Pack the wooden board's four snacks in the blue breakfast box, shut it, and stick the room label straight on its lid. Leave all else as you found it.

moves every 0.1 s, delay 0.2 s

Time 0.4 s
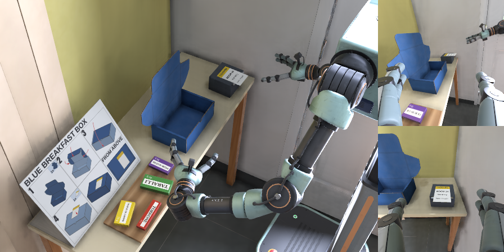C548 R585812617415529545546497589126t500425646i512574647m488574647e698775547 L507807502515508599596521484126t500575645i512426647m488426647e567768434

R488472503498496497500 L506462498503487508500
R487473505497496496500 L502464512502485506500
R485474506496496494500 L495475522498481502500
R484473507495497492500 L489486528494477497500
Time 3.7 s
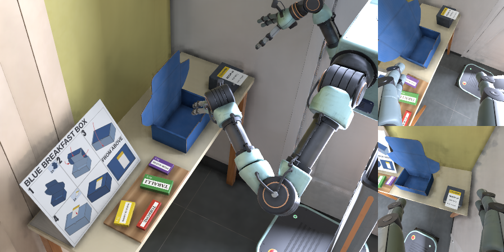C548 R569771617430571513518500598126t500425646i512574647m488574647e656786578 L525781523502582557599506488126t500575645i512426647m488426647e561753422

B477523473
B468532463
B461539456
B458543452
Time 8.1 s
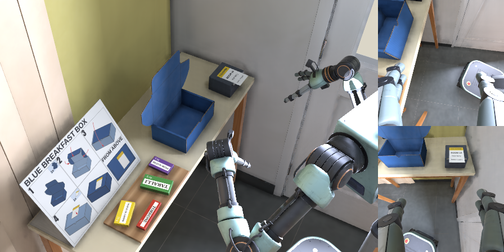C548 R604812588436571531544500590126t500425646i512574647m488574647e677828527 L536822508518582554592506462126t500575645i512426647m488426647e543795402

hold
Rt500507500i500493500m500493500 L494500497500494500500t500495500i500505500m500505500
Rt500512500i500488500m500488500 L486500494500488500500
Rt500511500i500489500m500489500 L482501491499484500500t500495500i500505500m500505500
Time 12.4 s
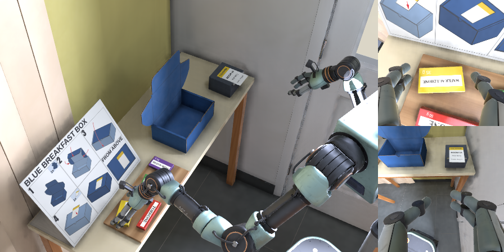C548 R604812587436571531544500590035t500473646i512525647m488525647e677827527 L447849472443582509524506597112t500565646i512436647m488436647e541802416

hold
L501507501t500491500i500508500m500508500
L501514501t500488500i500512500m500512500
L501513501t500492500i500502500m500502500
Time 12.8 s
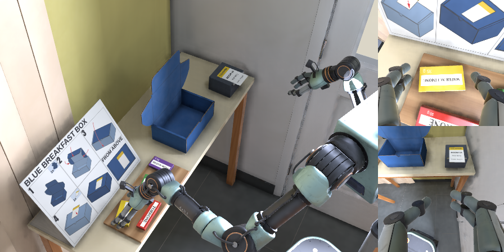C548 R604812587436571531544500590035t500473646i512525647m488525647e677827527 L447850472443582509524506597112t500565646i512436647m488436647e541801416

L501508500i500502501m500502501
Lt500492501i500506501m500506501
Lt500485501i500514501m500514501
L502504499t500483500i500513500m500515500
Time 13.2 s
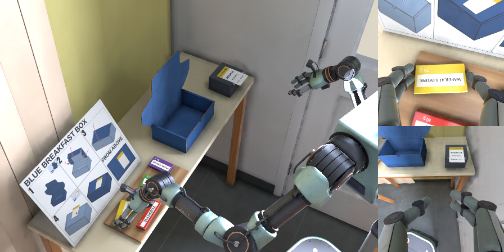C548 R604812587436571531544500590035t500473646i512525647m488525647e677827527 L447854473443582510524506597095t500555646i512443647m488443647e543803418

Lt500483499i500511500m500516500
Lt500483499i500510499m500516500
L501503498t500483499i500511499m500517500
L501500498
L501494498t500486499i500508499m500514500
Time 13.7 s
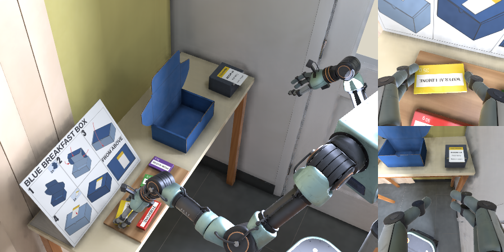C548 R604812587436571531544500590035t500473646i512525647m488525647e677827527 L447854473443582509524506597086t500551646i512451647m488445647e543804418

L503481501t500490500i500505500m500511500
L505468508t500495500i500501500m500507500
L512467522500502500500t500502500i500496500m500502500
L519473537500504500500
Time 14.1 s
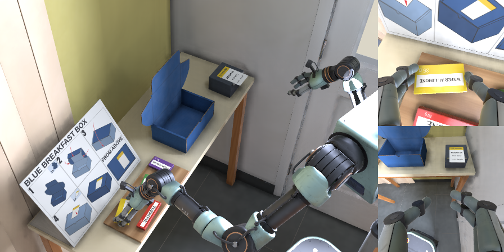C548 R604812587436571531544500590035t500473646i512525647m488525647e677828527 L448849473443582509524506597086t500551646i512451647m488445647e542802417

L523481546500504500500
L524487549500504500500t500496500i500501500m500504500
L524490548500505500500t500492500i500504500m500507501
L525490548500505500500t500489500i500507500m500509501
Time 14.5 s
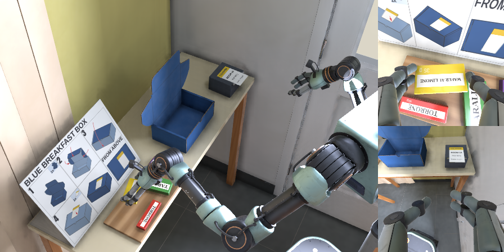C548 R604812587436571531544500590035t500473646i512525647m488525647e677827527 L455840489444582512529506596091t500554646i512448647m488445646e542805424

L525490548500505500500t500489500i500507500m500511501
L524490547500505500500
L524490548500505501500t500491500i500505500
L525490549500505501500t500492500i500503500m500509500
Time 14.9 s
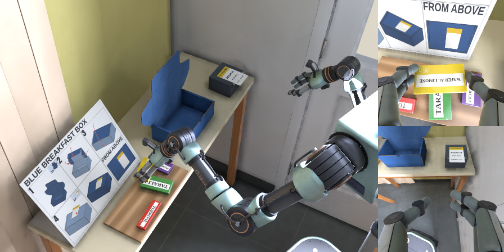C548 R604812587436571531544500590035t500473646i512525647m488525647e677827527 L465836510445582516536506593087t500552645i512451647m488445647e548812443

L525490548500504500500t500494500i500502500m500508500
L524491548501504500500t500495500i500501500m500507500
L522492548501505500500t500497501i500499500m500506501
L522493548500505500500m500505501
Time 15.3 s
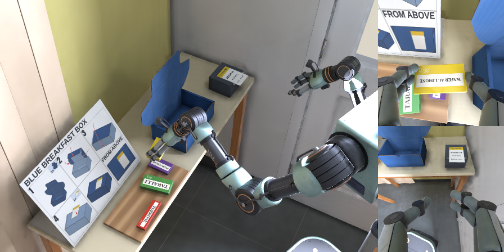C548 R604812588436571531544500590035t500473646i512525647m488525647e677827527 L475832531446582519542506590087t500552645i512451647m488445646e555814463

L522494549500505500500t500498500i500498500
L521496549500505500500m500505500
L520497549500505500500t500495500i500501500m500507500
L520497549501505500500t500493500i500503500m500508500
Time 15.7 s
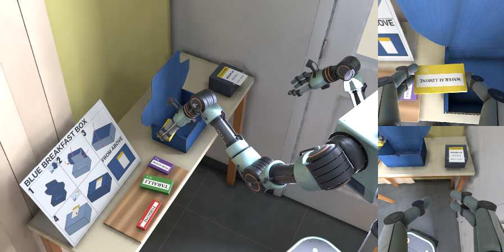C548 R604812588436571531544500590035t500473646i512525647m488525647e677827527 L485830553448582523549506587089t500553646i512450647m488445647e563810481

L517497542501504500500t500492500
L514497532500503500500t500493500
L508498518t500495500i500501500m500507501
L503498505t500496500i500499500m500506501
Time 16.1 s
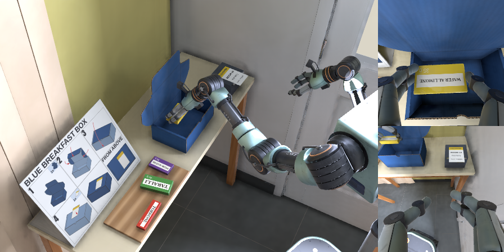C548 R604812588436571531544500590035t500473646i512525647m488525647e677827527 L492829573450582526554506584087t500552645i512451647m488445646e567802494

Lt500497501m500505501
Lt500498500
hold
Lt500495500i500501500m500506500
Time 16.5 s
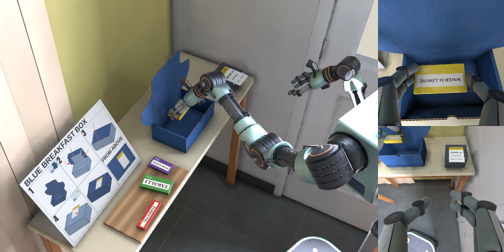C548 R604812588436571531544500590035t500473646i512525647m488525647e677828527 L493829576450582527555506583088t500553646i512451647m488445647e568799497

L500500499t500494500m500506500
L500500498
hold
Lt500496501
Li500499500
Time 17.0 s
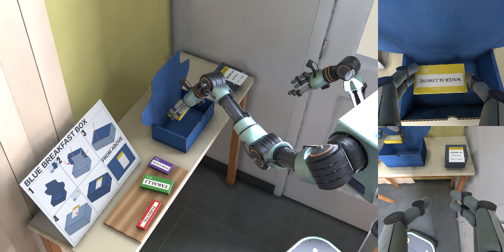C548 R604812588436571531544500590035t500473646i512525647m488525647e677828527 L493829576450582527555506583088t500553645i512451647m488445646e568799497

Lt500497501m500505501
L500506499t500497500
L499519500
L499533500t500494500i500501500m500507501
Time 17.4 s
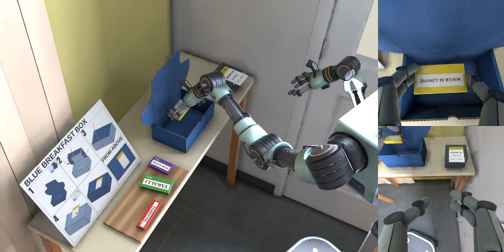C548 R604812588436571531544500590035t500473646i512525647m488525647e677828527 L493830576450582527555506583088t500553646i512451647m488445646e568799497

L499541501t500493500i500503500m500508500
L499541501t500493500m500509500
L498536500
L498527500t500494500i500501500m500507500
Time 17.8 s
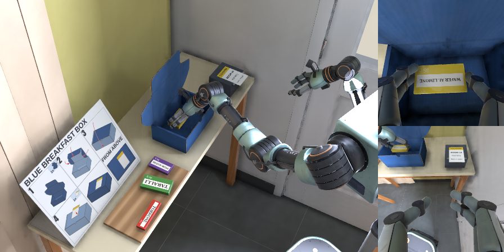C548 R604812588436571531544500590035t500473646i512525647m488525647e677828527 L493845576450582527555506583087t500552646i512451647m488445647e567801495

L499519500t500495500
L500512499t500497500i500499500m500506501
Lm500505501
Lt500498500i500498500
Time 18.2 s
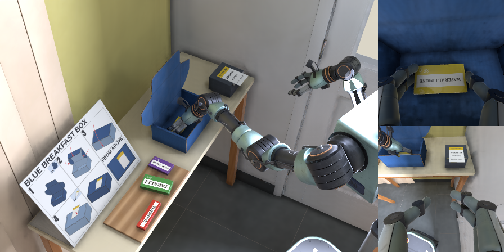C548 R604812588436571531544500590035t500473646i512525647m488525647e677827527 L492856577450582527555506583087t500552645i512451647m488445646e566800495

Lt500499500i500498500m500503500
Lt500498500i500499500m500504500
Lt500499500m500502500
L501500499t500499500i500501500m500500501
Lt500501500i500499500m500498500
L501499499t500503500i500497500m500497500
Lt500505500i500496500m500497500
Lt500509500i500492500m500494500
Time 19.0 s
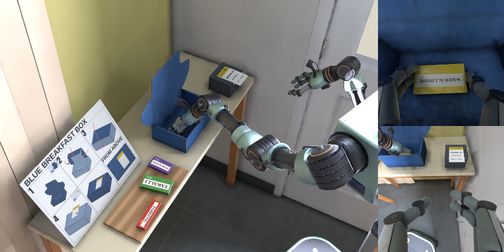C548 R604812588436571531544500590035t500473646i512525647m488525647e677828527 L492856577450582527555506583090t500553645i512449647m488443646e565799495

L502491498t500509500i500493500m500497500
L504476498t500507500m500499500
L504463498t500502500m500501500
L504457497t500499500
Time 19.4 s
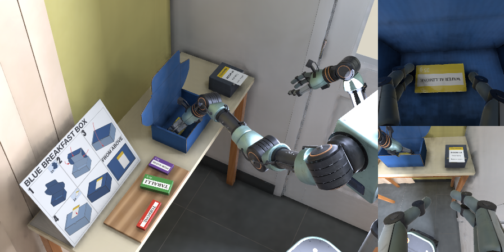C548 R604812588436571531544500590035t500473646i512525647m488525647e677828527 L492854577450582527555506583105t500562645i512442647m488439646e566800495

L504457497t500498500
L504461497
L503472498500499500500
L502485499
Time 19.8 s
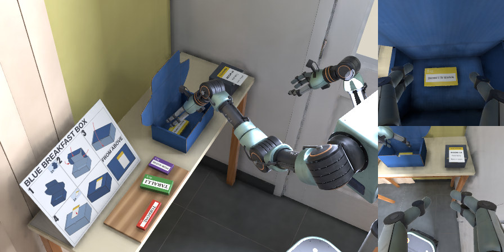C548 R604812588436571531544500590035t500473646i512525647m488525647e677828527 L494837576450582527555506583105t500562645i512441647m488439646e568801495

hold
L500499499
hold
L497499490500501501500t500491500i500507499m500509500
L492498475500501502500t500488500i500511499m500512500
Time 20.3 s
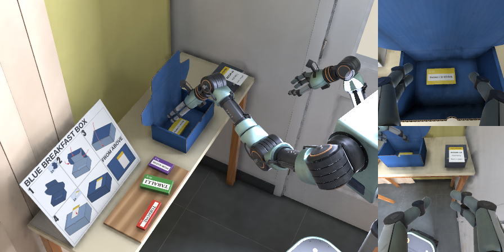C548 R604812588436571531544500590035t500473646i512525647m488525647e677828527 L494832576450582527554506584105t500562645i512441647m488439646e569800496

L487498461501501503500t500489500i500511500m500512500
L482497451501501504500t500493500i500512500m500512500
L481498447500502504500t500496500i500506500m500505500
L481500447500502504500t500495500i500505500m500505500
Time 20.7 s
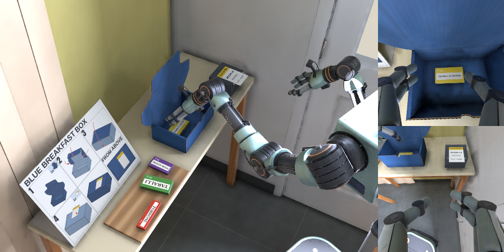C548 R604812588436571531544500590035t500473646i512525647m488525647e677828527 L491831567448581528555507583084t500551645i512450646m488450646e568806490

L480503448501502504500t500497500i500501500m500501500
L479506448501502504500t500500501i500505500m500506500
L480515452500501503500t500500501i500502500m500502500
L483526460500501503500t500499500
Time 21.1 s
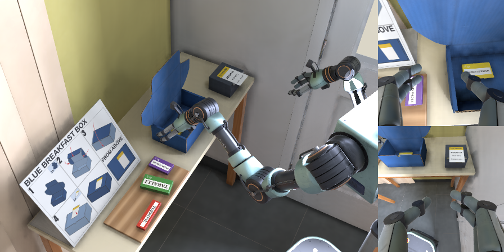C548 R604812588436571531544500590035t500473646i512525647m488525647e677828527 L482831545444577530557510582073t500546645i512457646m488456646e564816471

L488534473t500491499i500506500m500505500
L495536487t500498499i500499500m500499500
L500528497500500501500t500496500i500502500m500503500
L502512500t500501500i500497500m500498500
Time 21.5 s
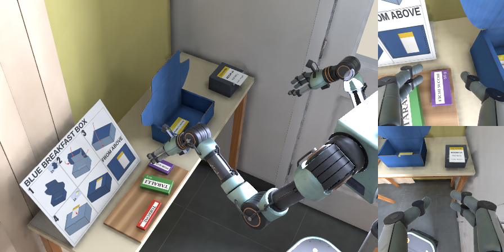C548 R604812587436571531544500590035t500473646i512525647m488525647e677827527 L475842527441575531558512581068t500544646i512460646m488459647e560819452

hold
L501499499m500498500
hold
L502503499t500491500i500509500m500509500
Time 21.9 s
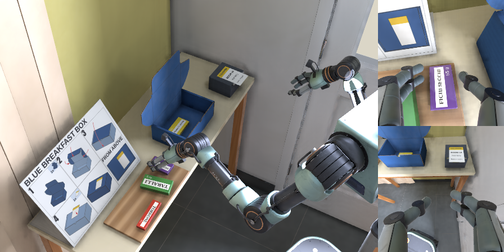C548 R604812588436571531544500590035t500473646i512525647m488525647e677827527 L474849527441574531558512580065t500542645i512460647m488460647e562820450

L505511499t500498500i500502500m500502500
L506514498t500492499i500506499m500506499
L504510499t500495500i500505500m500505500
L502505499
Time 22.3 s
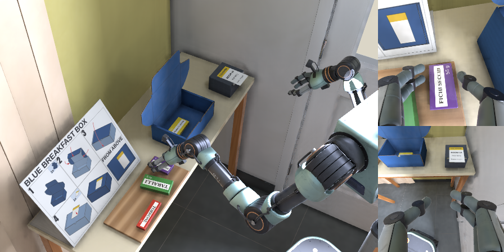C548 R604812588436571531544500590035t500473646i512525647m488525647e677827527 L475852526441574531558512581057t500538645i512463647m488464647e563821450

Lt500496501i500504501
Lt500497500i500504500m500505500
hold
hold
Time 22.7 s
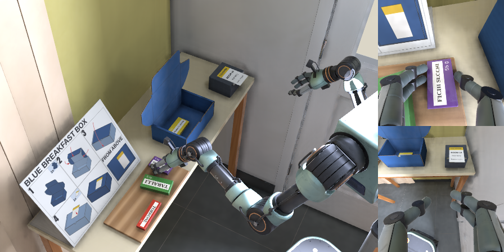C548 R604812587436571531544500590035t500473646i512525647m488525647e677827527 L476854526440574531558513580049t500533645i512468647m488465647e564821450

hold
L501501500
L501497500
L502487501t500496500i500503500m500503500
L502471503t500489498i500508499m500507499
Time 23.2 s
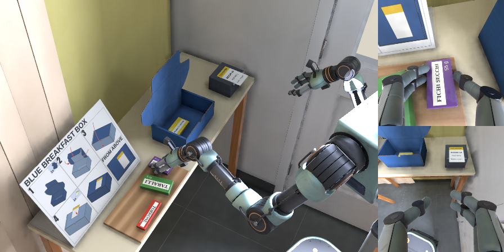C548 R604812587436571531544500590035t500473646i512525647m488525647e677827527 L476854526440574531558513580046t500531645i512471646m488465647e564821450

L505460511t500483495i500512497m500511497
L509456523t500487496i500509498m500511498
L514461536t500491498m500511498
L516469545t500496500i500499501m500510499
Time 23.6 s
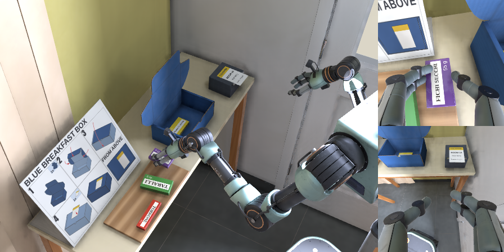C548 R604812587436571531544500590035t500473646i512525647m488525647e677828527 L477842530441574531558512581037t500526645i512479645m488465647e563820452

L518480549t500498500i500497501m500508499
L518487550t500498500i500495501m500507499
L519491551t500499499m500506499
L519494553t500499500i500496501m500505500
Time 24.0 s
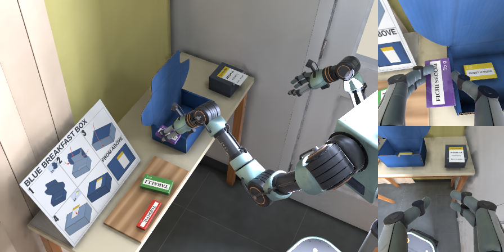C548 R604812588436571531544500590035t500473646i512525647m488525647e677827527 L484831549441574531558512580038t500527645i512480645m488465647e566816472

L518496549
L515497542t500499500i500498501m500504500
L510498528
L505498513i500499500m500503499
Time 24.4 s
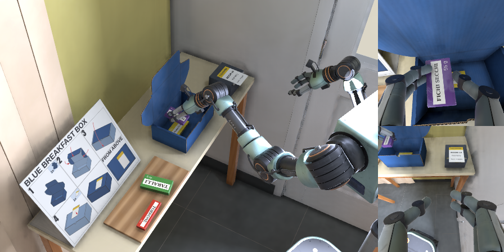C548 R604812588436571531544500590035t500473646i512525647m488525647e677827527 L491829571441574531558513581041t500529646i512476646m488466647e572808490

Li500499500
hold
L501499498
L500506499
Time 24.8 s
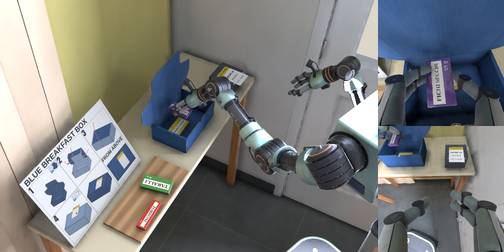C548 R604812588436571531544500590035t500473646i512525647m488525647e677828527 L493829576441574531558512581042t500529646i512475646m488466647e572803495

L499517500
L498529500
L497537500
L497536500i500499500
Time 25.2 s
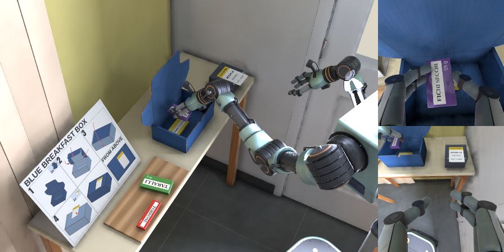C548 R604812588436571531544500590035t500473646i512525647m488525647e677828527 L492834577441574531558512581042t500529646i512475646m488466647e572804494

L498531500
L499523500
L499517500
L500510500
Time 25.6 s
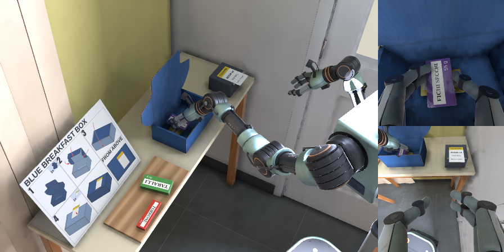C548 R604812588436571531544500590035t500473646i512525647m488525647e677827527 L491849577441574531558512581042t500529646i512474646m488466647e571805493

hold
hold
Lm500503500
hold
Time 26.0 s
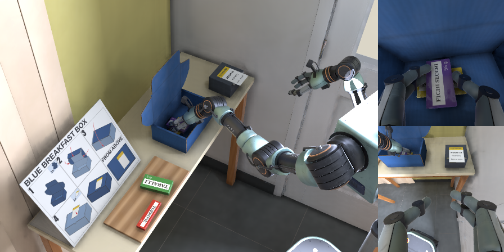C548 R604812588436571531544500590035t500473646i512525647m488525647e677827527 L491853577441574532558512581042t500529645i512474646m488466647e570804493

Lt500499500m500502500
L500500499t500501500m500501500
Lt500502500i500498500m500499500
Lt500503500i500497500m500497500
Lt500505500i500495500m500496500
Lt500510500i500491500m500493500
Lt500511500i500492500m500496500
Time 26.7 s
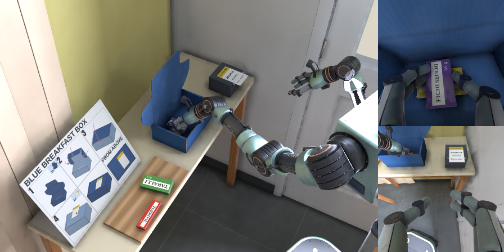C548 R604812588436571531544500590035t500473646i512525647m488525647e677828527 L491853578441574532558512581045t500530645i512472646m488464647e570804493

L502496498t500510500m500499500
L503484498t500517500i500489500m500493500
L504469498t500512500m500495500
L504459496t500505500
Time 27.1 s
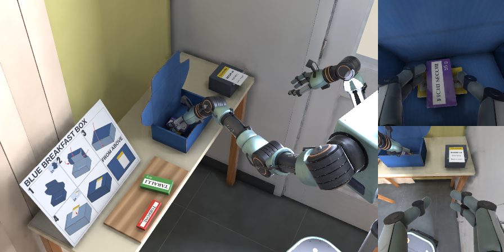C548 R604812588436571531544500590035t500473646i512525647m488525647e677828527 L491852577441574531558512581062t500540645i512464646m488459647e570804493

L503460492t500499500
L498466480500498500500t500497500
L493476467500497500500
L488485456500496500500
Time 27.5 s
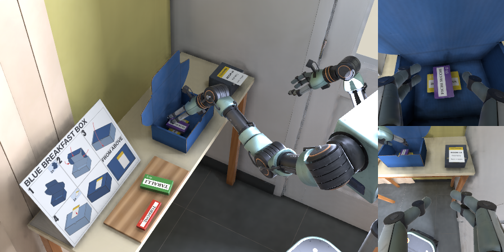C548 R604812588436571531544500590035t500473646i512525647m488525647e677828527 L492836575441574532558512581076t500548645i512455646m488455647e572805493

L485494451500495500500
L484499449500495500500
L485501450500495500500
L486503450500495500500
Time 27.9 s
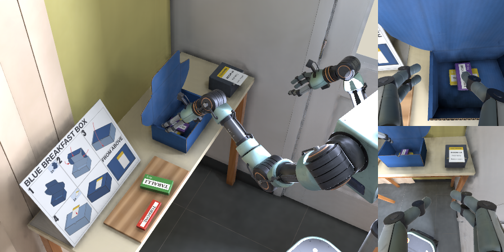C548 R604812588436571531544500590035t500473646i512525647m488525647e677828527 L487831556439574528553512584075t500547645i512455646m488455647e571812484

L487506451500495499500
L487509450500495499500
L488511451500495500500
L488513451500495500500
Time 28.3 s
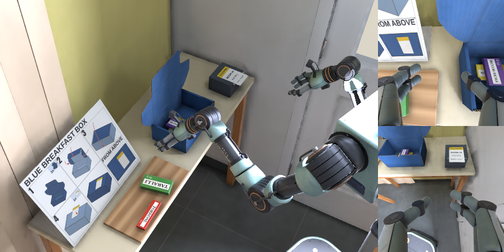C548 R604812588436571531544500590035t500473646i512525647m488525647e677828527 L481833535438575524547511588075t500547645i512455646m488455647e566818468

L489515452500496500500
L489517454500496500500
L490520458500496500500
L494523473
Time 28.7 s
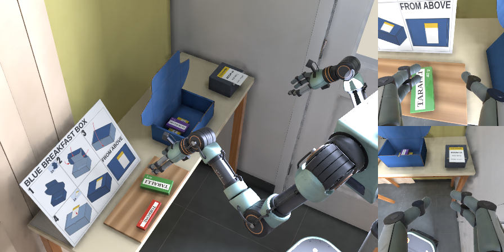C548 R604812587436571531544500590035t500473646i512525647m488525647e677827527 L475839514436574520541511590075t500547645i512455646m488455647e561820447

L498523487500499500500
L500514496
hold
hold
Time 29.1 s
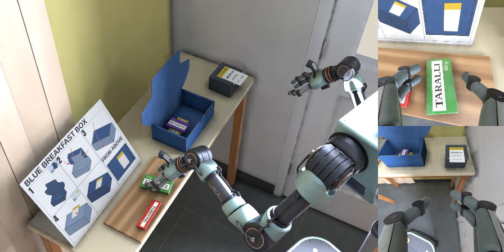C548 R604812587436571531544500590035t500473646i512525647m488525647e677827527 L473849504436575518538511592075t500547645i512455646m488455647e560820434

hold
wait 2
L502499500
hold
hold
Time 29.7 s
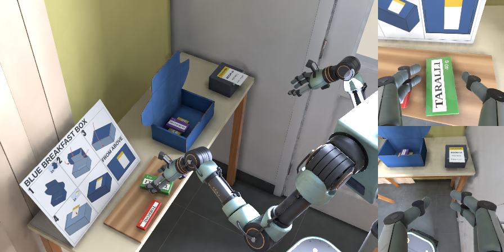C548 R604812587436571531544500590035t500473646i512525647m488525647e677827527 L473849504436575518538511592075t500547645i512455646m488455647e560820434

L501500500t500499500i500501500m500501500
L501506498t500490500i500510500m500509500
L500513496t500488500i500512500m500512500
L500513496t500499500i500501500m500501500
L500508499t500494500i500504500m500504500
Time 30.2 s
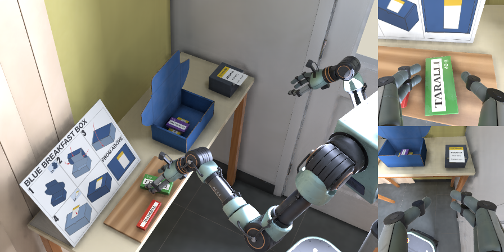C548 R604812587436571531544500590035t500473646i512525647m488525647e677827527 L473851504436575518538511592071t500545645i512457646m488456647e561820434

L501504499t500488499i500509499m500509499
L501504499t500482497i500516498m500516498
Lt500483496i500514497m500516497
Lm500516497
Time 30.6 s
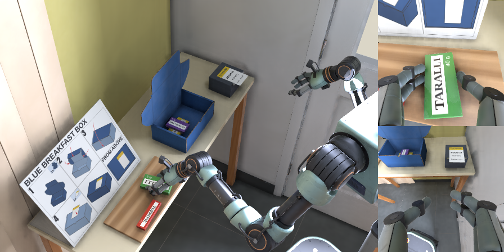C548 R604812587436571531544500590035t500473646i512525647m488525647e677827527 L473854504435574519538510592054t500535645i512465646m488463647e562820433

Lt500488498i500511498m500513498
L501503499t500490499i500510499m500511499
L501500499t500492499i500508499m500510499
L501494499t500493499i500507499m500509499
L501481502500501500500t500495499i500506499m500508499
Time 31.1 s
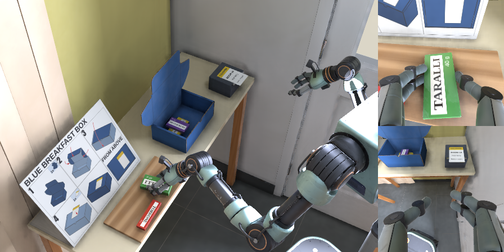C548 R604812587436571531544500590035t500473646i512525647m488525647e677827527 L473854503435574518538511592050t500533645i512467646m488464647e562820433

L502467508t500498500i500503500m500505500
L507464521500502500500t500499500i500502500m500504500
L512467536500503500500t500496499i500503499m500505499
L514474546500504500500t500495499
